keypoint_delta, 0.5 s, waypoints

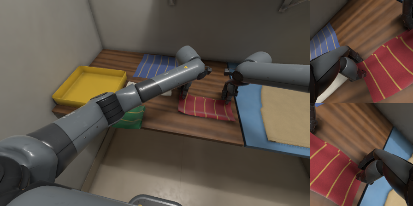R 351 518 446, -9 91 -41, 18 42 89, 14, tips 17 31 124, 25 62 124, 6 62 125, -13 40 67. L 148 520 480, -6 91 -42, -19 -42 -89, 14, tips 17 -32 123, 25 -62 124, 6 -62 124, -13 -40 67. Base. Head 11 50. Camera 546, 0 77 64, 100 0 0

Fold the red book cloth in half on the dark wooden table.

R500491502499497492502505509t500494500i501505500m500506500r500501500 L500492503499495490503504509t500507500i500494500m500494500r500500500 B500500500
